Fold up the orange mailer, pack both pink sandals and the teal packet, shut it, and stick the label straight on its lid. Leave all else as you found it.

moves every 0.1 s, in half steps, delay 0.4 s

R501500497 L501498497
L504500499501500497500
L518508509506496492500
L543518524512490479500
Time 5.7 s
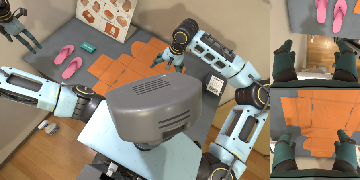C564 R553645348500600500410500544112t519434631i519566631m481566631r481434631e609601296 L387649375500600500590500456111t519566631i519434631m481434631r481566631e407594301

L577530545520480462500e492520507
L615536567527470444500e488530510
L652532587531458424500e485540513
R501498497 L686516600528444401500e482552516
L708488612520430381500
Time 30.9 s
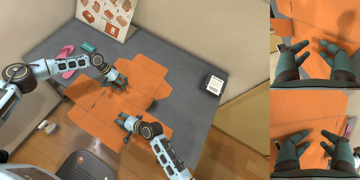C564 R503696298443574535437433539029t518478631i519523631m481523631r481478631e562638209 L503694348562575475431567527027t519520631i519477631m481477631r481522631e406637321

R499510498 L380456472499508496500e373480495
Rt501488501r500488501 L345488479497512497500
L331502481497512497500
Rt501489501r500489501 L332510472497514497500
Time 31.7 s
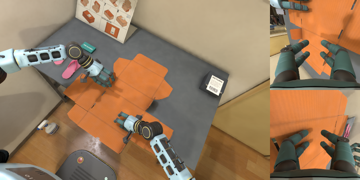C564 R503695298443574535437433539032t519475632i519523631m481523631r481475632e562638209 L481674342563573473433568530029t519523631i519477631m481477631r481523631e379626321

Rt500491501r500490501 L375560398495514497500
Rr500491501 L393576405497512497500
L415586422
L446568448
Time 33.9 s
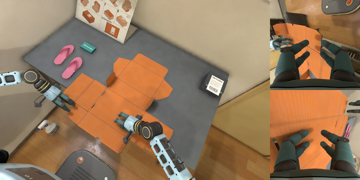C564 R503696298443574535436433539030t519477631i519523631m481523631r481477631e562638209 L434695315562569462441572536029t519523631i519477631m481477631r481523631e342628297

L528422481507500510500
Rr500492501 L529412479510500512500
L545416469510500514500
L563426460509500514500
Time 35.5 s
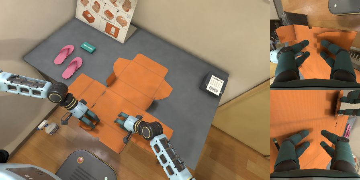C564 R503696298443574535436433539030t519477631i519523631m481523631r481477631e562638209 L468693295556574464437567539029t519523631i519477631m481477631r481522631e364632315

R548488600493436483500t500504500r500504500 L445406559499496498500r500501500
R545510599494430481500t500506499r500506499 L409438585497492497500
R529530566496446487500t500506499r500506499e423504618 L379468602496488495500
R513536534r500504499 L365486606496488495500
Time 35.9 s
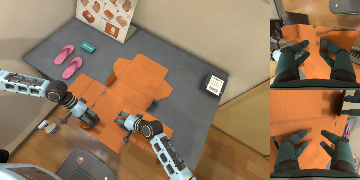C564 R504694299443575533435434537036t519471632i519523631m481523631r481471632e562638211 L468684295557574465437567539029t519523631i519477631m481477631r481522631e362629314

R505528509 L365510604498488492500
R502518499 L368534601498490492500
L370560601496492493500
Rt500496501r500496501 L370576601496494495500
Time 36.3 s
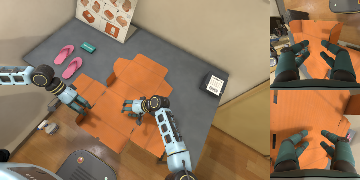C564 R511694314442581509420441514031t519476632i519523631m481523631r481475632e550639233 L457672307559573466436568536029t519523631i519477631m481477631r481523631e350626306

Rt500494502r500494502 L371584598496494495500
Rt500493502r500493502 L377580590498494494500
Rt500492502r500492503 L411560565499494496500
Rt500491502r500491503 L449534537
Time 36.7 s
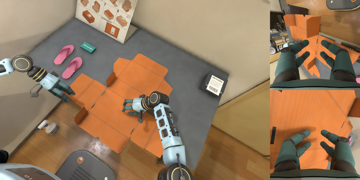C564 R512697315443582507419443510026t519481630i519523631m481523631r481481630e548639236 L436675323564570469437571531029t519523631i519477631m481477631r481523631e341625295

Rt500491502
Rt500490502r500490503
hold
Rt500489503r500489503
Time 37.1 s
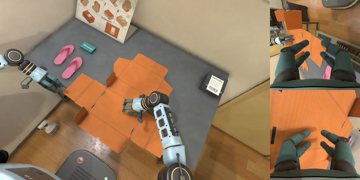C564 R512697315443582507419443510026t519481630i519523631m481523631r481481630e548639236 L417688338568567469439575527029t519523631i519477631m481477631r481523631e340626294

Rr500489503 L501518497499500498500
Rt499488503r500488503 L503550497498500494500
Rt499488502r500488502 L509572495496500495500
Rr500488502 L515574493
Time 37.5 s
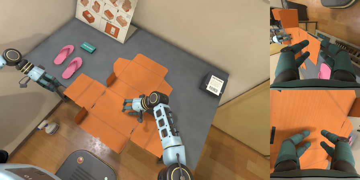C564 R512697315443582507419443510027t519480630i519523631m481523631r481480630e548639236 L414689340568567470439574527029t519523631i519477631m481477631r481523631e340626295

Rt499488502r500487502 L533554479499500498500
Rt499488502 L561530460
Rt499487502r500487502 L572486455
L563430460501500504500
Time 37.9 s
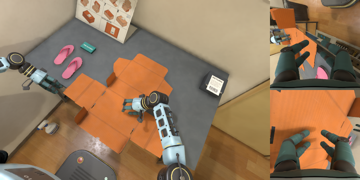C564 R511696315443582507419443510028t519479631i519523631m481523631r481479631e548639237 L415697339570565469441576526029t519523631i519477631m481477631r481523631e342628296

Rr500486502 L551378468502502508500
Rt499487502 L551346468505506511500
Rr500486502 L565340459506512513500
Rt499487502r500486502 L586348446506516513500
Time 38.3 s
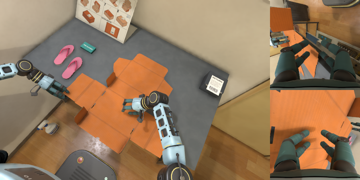C564 R511696315443582507419443510029t519478631i519523631m481523631r481479631e548639237 L423701334570564469441577526029t519523631i519477631m481477631r481523631e344629299

Rt499487502r500486502 L608368431505518511500
L628392419505518511500
Rt499486502r500485502 L640422411504516507500e577494579
L649454406r500497499e592494581
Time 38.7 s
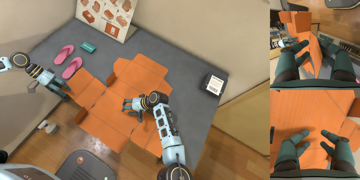C564 R511696315443582507419443510029t519478631i519523631m481523631r481478631e547639237 L432677328565569469438572530029t519523631i519477631m481477631r481525631e341626295

R504516499 L648488404e601494576
L647520407e609502569
L636548412r500497500
Rt499486502 L624570420
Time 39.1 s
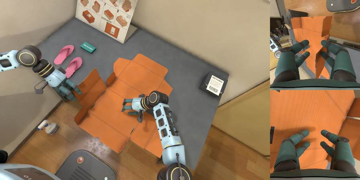C564 R511696315443582507419443510030t519477631i519523631m481523631r481478631e547639237 L452661316557574465437567539029t519523631i519477631m481477631r481525631e349625304

Rr500484503 L595570435
L556550458
L512522459504490505500t500513500i500488500m500487500r500513500
Rt499485502 L475498441509476514500t500520501i500480500m500480500r500525500
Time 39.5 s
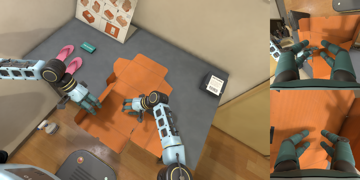C564 R511696315443582506419443510030t519478631i519523631m481523631r481478631e547639237 L475664301556575464437566540029t519523631i519477631m481477631r481523631e366625316

L464492431510456524500t500518500m500482500r500528499
Rr500483502 L473502446506438527500r500523498e520454504
L490514468504424526500r500506499e545464511
L503522482501418525500r500497500e567470515
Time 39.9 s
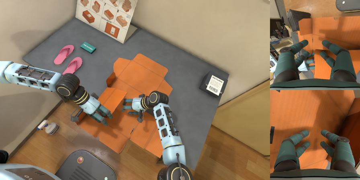C564 R511696315443582507419443510030t518477631i519523631m481523631r481478631e547639237 L483671293556576466435566539041t519529631i519472631m481472631r481527631e377628320

Rr500483502 L506526486502414520500r500493501e586480513
L504532484503412516500
L499540482504412507500
L494546479506412500500
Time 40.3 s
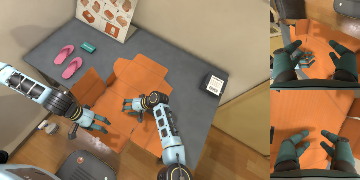C564 R511696315443582507419443510030t518477631i519523631m481523631r481478631e548639237 L479671285552585488417553517069t519543631i519458631m481458631r481549630e379621321

L490554476510412491500
Rt500485502r500482502 L485558473514414483500
L483562472518416476500
L482564470519416473500e630570460
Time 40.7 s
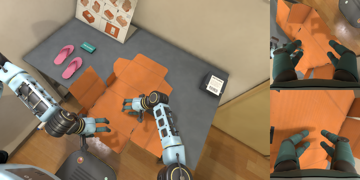C564 R511696315443582507419443510030t518477631i519523631m481523631r481478631e547639237 L479677283544589513415546476070t519543631i519457631m481458631r481543631e393619323

L486554475516430476500e613558453
L491534484510456484500e573532465
L496516493
hold
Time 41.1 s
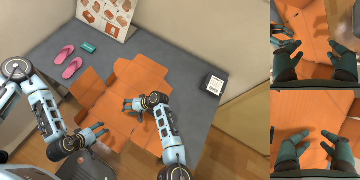C564 R511696315443582507419443510030t518477631i519523631m481523631r481478631e547639237 L476686280539583540439556444070t519543631i519457631m481457631r481543631e412626321

L500502500500498500500
Rr500481502
hold
Rt500485503 L501508502
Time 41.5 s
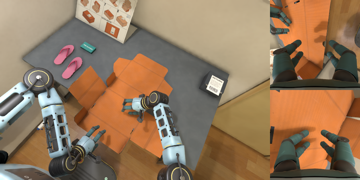C564 R511696315443582507419442510030t518477631i519523631m481523631r481478631e547639237 L475692277535577554459564435070t519543631i519457631m481457631r481543631e426633316

R504518499 L504540505
R504520499 L508572512
Rt500485502 L520570531e494514500
L530540549
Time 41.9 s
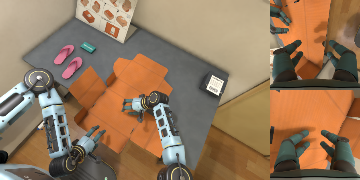C564 R511696315443582507419443510030t518477631i519523631m481523631r481477631e547639237 L475692277534577554459564435070t519543631i519457631m481457631r481543631e426633316

L529490547
L520452531498500501500
Rt500484502 L515430522493500504500
L516426526486500509500
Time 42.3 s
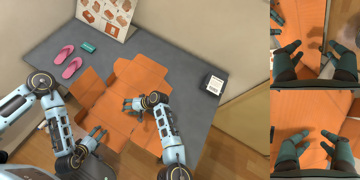C564 R511696315443582507419443510030t519477631i519523631m481523631r481477631e547639237 L476701280534577555460564435070t519543631i519457631m481457631r481543631e426637315

L526432542476500516500t500498500e452452521
R501520497500500500500 L534444555467500523500r500497500
L540462563456500528500t500496501r500496500
L543480564449500530500t500503501i500493500m500493500r500503500
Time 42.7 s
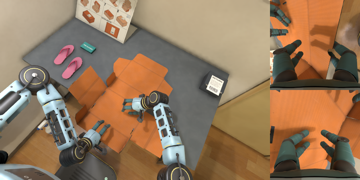C564 R511696315443582507419443510030t519477631i519523631m481523631r481477631e547639237 L480694285533578553459562434071t519545631i519457631m481457631r481545631e422632318

R501522496 L539500559447500531500t500505501r500504501
L535518552448500529500t500505501m500494500r500504501
L527534540457500524500t500502500r500502501
L518546526465500521500
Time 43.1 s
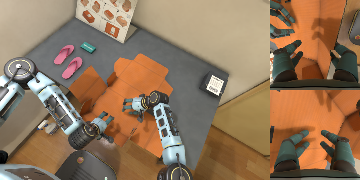C564 R511696316443582507418443510031t519477631i519523631m481523631r481476631e547638237 L484687293522590537452543424071t519545631i519457631m481457631r481545631e415626321

L507550508472500517500t500497500i500506500m500506500r500494500
L496552495478500515500t500491500i500516500m500515500r500484500
Rt500485501r500483502 L489556485483500512500t500494501i500510501m500510501r500489501
L488558481r500494501
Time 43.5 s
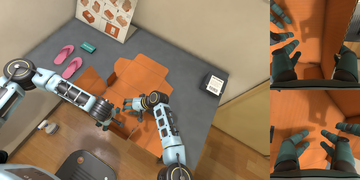C564 R511696316443582507418443510030t519477631i519523631m481523631r481476631e547638237 L489689300507599512447514416085t519552631i519451631m481451631r481552631e414628321

L491544484
Rr500484502 L495528491m500499500
Rt500486502 L497520497496500501500t500501500i500498500m500498500r500501500
Lt500503500i500497500m500497500r500503500
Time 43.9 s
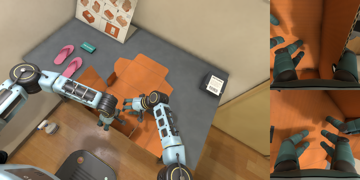C564 R511696316443582507418443510031t519477631i519523631m481523631r481476631e547638237 L488697299499600499447498415068t519546632i519462632m481461632r481543631e416633320

L500518500495500504500i500497500m500496500r500504500
L500518500t500503499i500496500m500496500r500504499
Rr500485502 L500512500t500503499i500495500m500495500r500504499
Rt500487502 L501500502e503492501
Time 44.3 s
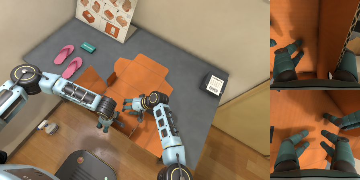C564 R511696316444582508418443510031t519476631i519523631m481523631r481476631e547638237 L487699297500600499447499415071t519546632i519459632m481459631r481543632e415634320

L504496505m500495500r500503500e506490500
L507494510i500496500e506490500
Rr500485502 L507502510t500501500i500497500e508498498
L504516507e503510497
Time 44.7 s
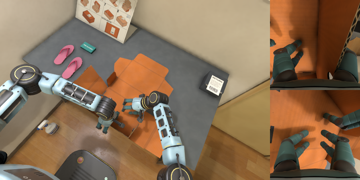C564 R511696316444582508418443509031t519476631i519523631m481523631r481476631e547638237 L487699297500600499447499415076t519550631i519458631m481457631r481547631e415635320

R501508496 L501522504e501512497
R501486496 Lm500499500
R509448501503504503500
R526402509510512505500r500489502
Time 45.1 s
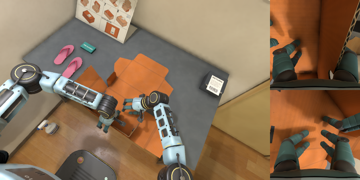C564 R512696316443582507418443510030t519477631i519523631m481523631r481477631e548639237 L488699298499600498447497415082t519552631i519454631m481453631r481549631e416633320

R548374521525524513500t500509498i500492498m500492498r500511498e544462451 L498518501
R573374526539540519500t500525493i500477491m500477491r500533490e557472420
R594398540556548525500t500507498i500501500m500501500r500507498
R609426561570548524500t500503499i500502500m500502500r500506498
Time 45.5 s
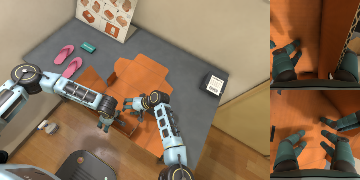C564 R512692316443582508419442510042t518465633i519523631m481523631r481465633e548638236 L488699299499600499447499415081t519552631i519454631m481454631r481550631e416634320

R614452586579540520500t500495503i500513504m500513504r500493503
R618476610583532512500t500499501
R603518604573524505500t500499501r500497501
R575568580551518503500e454572541
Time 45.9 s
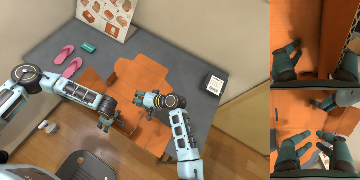C564 R523673321440571537427432512018t518479629i519513628m481513628r481482629e556633226 L488699298500600499447499415082t519552631i519454631m481453631r481549631e416634320

R543588545528512502500e458556534 L498516501
R519570521513508502500
hold
hold
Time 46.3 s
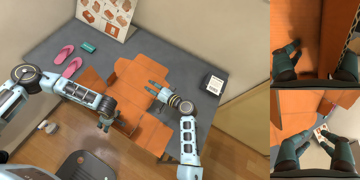C564 R541668338444543571433426492030t518477631i519522631m481522631r481478631e556642223 L488699298500600499447499415082t519552631i519454631m481454631r481549631e416634320

hold
hold
hold
hold
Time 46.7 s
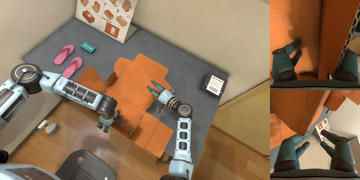C564 R544678342447536577434426488030t518477631i519523631m481523631r481477631e550649228 L488699298500600499447499415082t519552631i519454631m481453631r481549631e416633320

R501502502
R501504504
hold
R501502502
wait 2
R499532496496500501500
